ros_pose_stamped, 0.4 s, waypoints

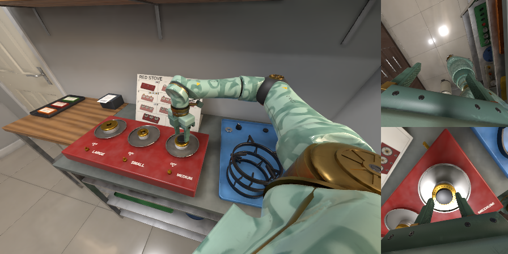R 464 -289 132, 0 1 -100, -100 -5 0, 52. L 357 354 283, 0 0 -100, 0 -100 0, 110. Base. Head -41 40. Camera 133 -55 518, 58 -50 -64, -65 -76 0
right_pose: {position: {x: 0.4636, y: -0.2890, z: 0.1321}, orientation: {x: -0.723, y: 0.691, z: 0.001, w: 0.002}}
right_gripper: {position: 0.0519}
left_pose: {position: {x: 0.3572, y: 0.3540, z: 0.2833}, orientation: {x: 1.000, y: 0.000, z: 0.000, w: 0.000}}
left_gripper: {position: 0.1100}
base: {forward: 0.0000, left: 0.0000, turn_left: 0.000}
head: {pan: -0.709, tilt: 0.697}

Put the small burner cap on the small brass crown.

right_pose: {position: {x: 0.4397, y: -0.3504, z: 0.1410}, orientation: {x: -0.723, y: 0.691, z: 0.002, w: 0.002}}
